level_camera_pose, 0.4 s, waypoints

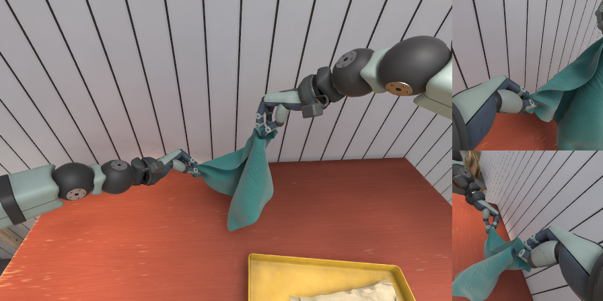R 85 289 386, -26 97 -3, -63 -14 76, 0, tips 18 35 103, 18 48 105, 6 45 105, -11 41 102. L -73 427 392, 80 60 2, -4 8 -100, 0, tips 12 -37 105, 18 -41 105, 4 -41 106, -11 -38 102. Base. Head -3 42. Camera 1542, 0 67 74, 100 0 0
R521572347474597497437486576000t500500500i500500500m500500500r500500500 L482607348580560502496508400000t500500500i500500500m500500500r500500500 B500500500 E500500

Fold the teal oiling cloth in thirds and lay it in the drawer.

R523574346473596500447485584000t500534478i498477488m498490494r500501500 L479598346570571503494511401000t507460473i497524486m501514491 E499500
